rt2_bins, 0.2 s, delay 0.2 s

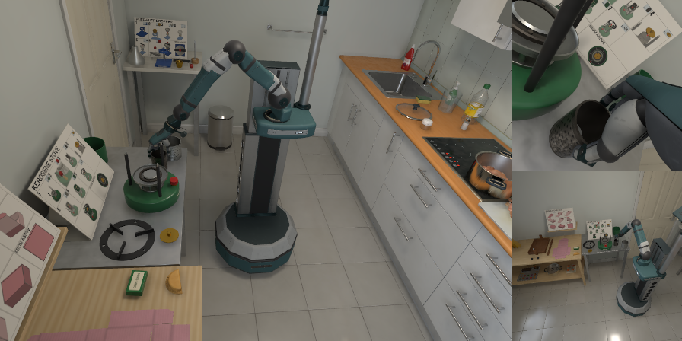R 209 -582 96, 0 0 -100, 23 -97 0, 43, tips 15 8 124, 15 88 126, 7 44 66. Base. Camera 1567 -424 1070, -77 18 -61, 15 98 10

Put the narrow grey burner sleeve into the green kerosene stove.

0 128 128 148 128 128 128 181 128 128 128 128 128 128 128 129 127 128 128 128
